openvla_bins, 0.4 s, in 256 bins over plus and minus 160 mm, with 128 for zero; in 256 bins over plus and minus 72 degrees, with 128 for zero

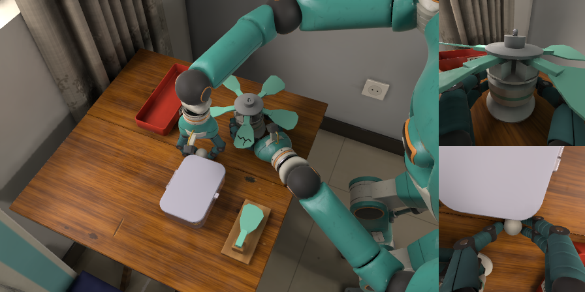R -43 18 959, 4 58 82, -98 -14 15, 28, tips 0 -23 145, 12 22 146, -12 22 146. L 76 -69 982, -46 -63 62, 88 -41 23, 69, tips 0 44 145, 12 -42 146, -12 -42 146. Base. Camera 1451, -4 -57 -82

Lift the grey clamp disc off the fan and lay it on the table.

128 97 86 128 131 133 79 128 126 128 128 130 128 128 130 128 128 128 128 128 128 128 109 128 128 128 128 128 128 128 128 128 128 128 128
